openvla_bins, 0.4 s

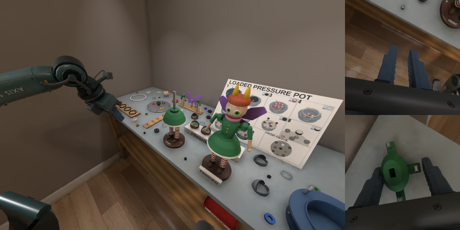R 816 224 411, 50 72 49, 2 55 -83, 57. L -215 8 458, 20 56 80, 88 26 -40, 18. Base. Camera 1199, 0 -84 -54

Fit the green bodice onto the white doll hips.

128 127 127 128 128 128 98 128 128 128 128 128 128 42 128 128 128
